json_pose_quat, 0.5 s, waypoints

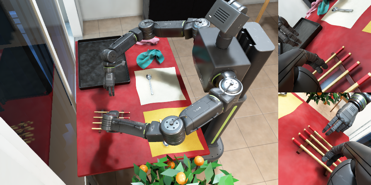R 585 -61 112, 0 0 -100, 15 99 0, 58, tips 13 5 105, 20 75 105, 5 75 105, -8 34 56, -18 33 50. L 580 140 82, 0 0 -100, 14 99 0, 58, tips 12 -4 105, 20 -75 106, 5 -75 105, -8 -34 56, -18 -33 50. Base. Camera 543 740 1161, -8 -59 -81, -99 13 1
{"right": {"position": [0.585, -0.061, 0.112], "rotation": [0.002, -0.075, -0.997, 0.000], "gripper": 0.058, "thumb": [0.013, 0.005, 0.105], "index": [0.020, 0.075, 0.105], "middle": [0.005, 0.075, 0.105], "ring": [-0.008, 0.034, 0.056], "little": [-0.018, 0.033, 0.050]}, "left": {"position": [0.580, 0.140, 0.082], "rotation": [0.001, 0.068, 0.998, 0.001], "gripper": 0.058, "thumb": [0.012, -0.004, 0.105], "index": [0.020, -0.075, 0.106], "middle": [0.005, -0.075, 0.105], "ring": [-0.008, -0.034, 0.056], "little": [-0.018, -0.033, 0.050]}, "base": [0.000, 0.000, 0.000]}

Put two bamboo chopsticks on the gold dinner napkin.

{"right": {"rotation": [0.001, -0.075, -0.997, 0.000], "thumb": [0.013, 0.004, 0.105], "middle": [0.005, 0.074, 0.105], "ring": [-0.008, 0.033, 0.056], "little": [-0.017, 0.032, 0.050]}, "left": {"position": [0.607, 0.124, 0.047], "rotation": [0.000, 0.073, 0.997, 0.001], "little": [-0.017, -0.033, 0.050]}}
